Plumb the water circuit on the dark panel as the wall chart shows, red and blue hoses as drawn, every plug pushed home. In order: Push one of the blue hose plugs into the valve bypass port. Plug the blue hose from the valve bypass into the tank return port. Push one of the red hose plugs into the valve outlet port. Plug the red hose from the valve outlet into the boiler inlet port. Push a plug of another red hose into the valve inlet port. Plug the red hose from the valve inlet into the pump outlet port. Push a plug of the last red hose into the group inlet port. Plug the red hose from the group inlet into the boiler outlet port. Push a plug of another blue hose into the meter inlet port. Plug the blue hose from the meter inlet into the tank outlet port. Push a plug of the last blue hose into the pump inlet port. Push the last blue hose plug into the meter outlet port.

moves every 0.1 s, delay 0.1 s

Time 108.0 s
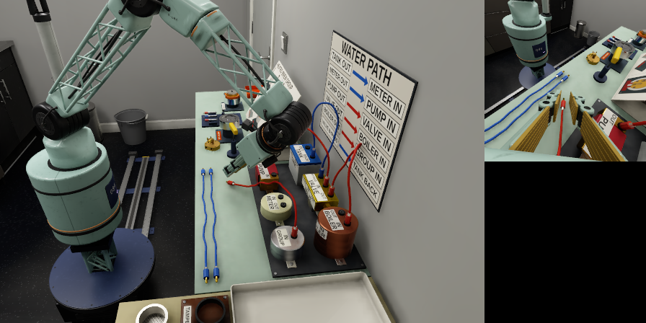C533 R491656477454574549572499569024e444520474

hold
hold
hold
R500505500
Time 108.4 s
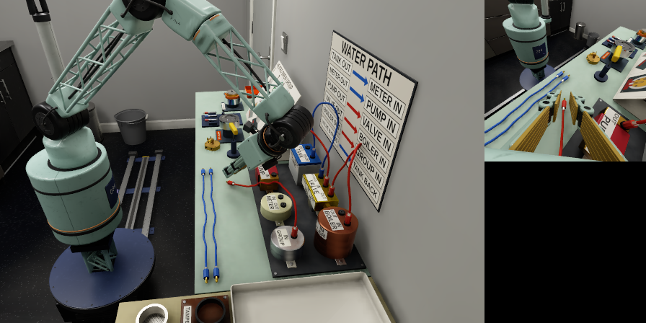C533 R491656477453573550573500569024e445522474

R500511500
R501516501
R501517501500500499500
R501516500
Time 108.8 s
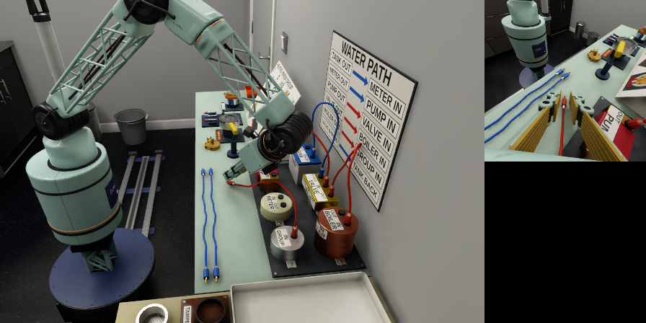C533 R491661477453573550573500569024e447524473

R500512500
R500508500
R500506500
hold
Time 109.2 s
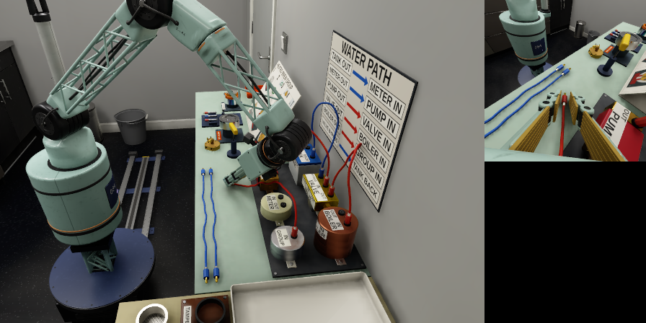C533 R491666477453573550573500569024e449527472

hold
hold
hold
R500500500500499500476
hold
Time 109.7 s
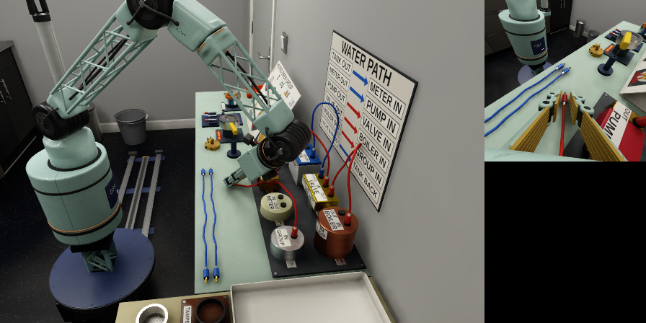C533 R491666477454573550573500569024e449527472

hold
hold
hold
hold
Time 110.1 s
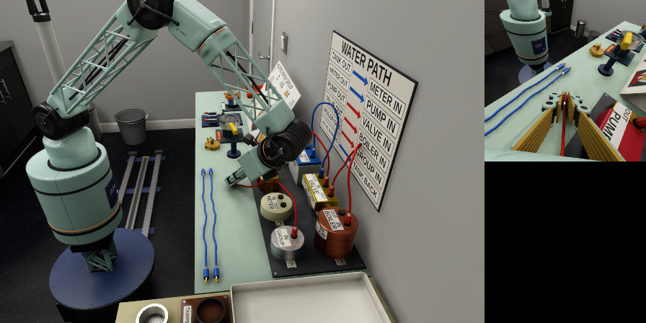C533 R491666477453573549572500569013e449527472

hold
R500497500
R500492500
R501486498499500499500
R504482497498500497500
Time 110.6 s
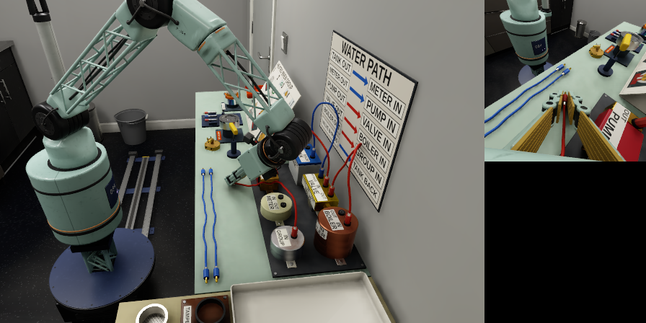C533 R491665477453573549572500569013e448526473

R508478494497500494500
R512476490495499491500
R517476485493498488500
R522478481492498485500
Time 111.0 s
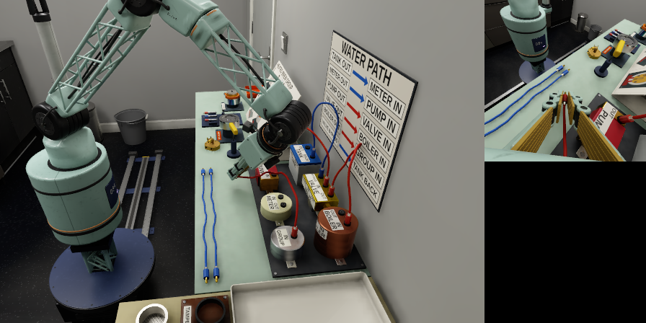C533 R494656474459579546572497570013e442519475

R526480478491498484500
R527480476490497483500
R530482475489497483500
R531483474489497483500
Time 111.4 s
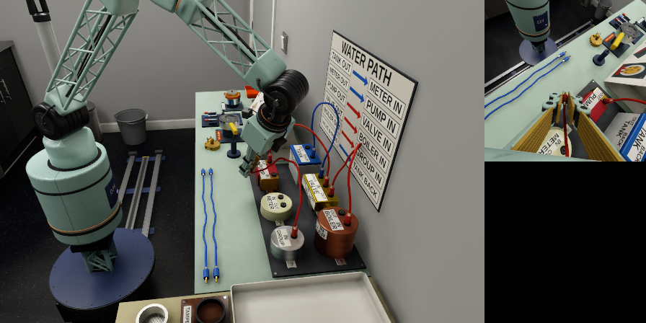C533 R505647465476591534567490573013e433509479

R533483472489497484500
R533483470489497484500
R535484470488497483500
R537485469488496483500
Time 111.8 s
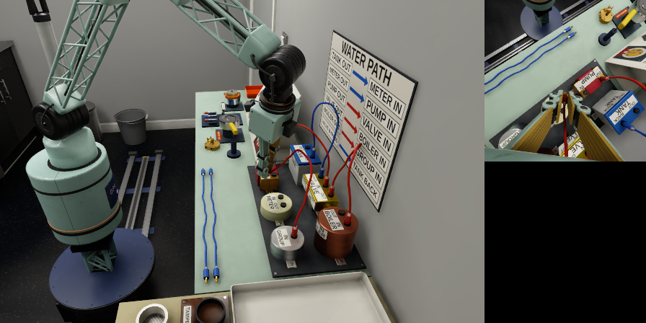C533 R518640454495598520561487578013e427503481

R538484468488496484500
R539485467487496484500
R540486466487496484500
R541486465487496484500
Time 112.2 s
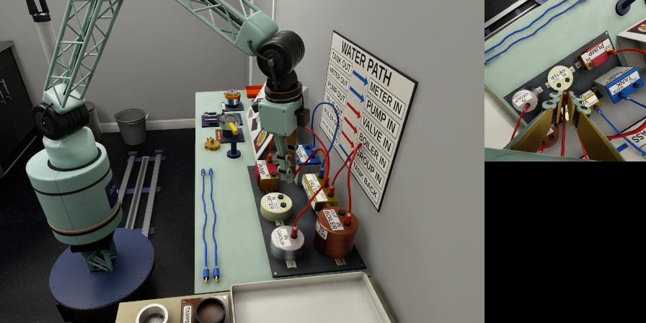C533 R534633440516599505553487584013e423501482

R541488465487496485500
R540489466487496485500
R536495470487496487500
R530500475489496489500
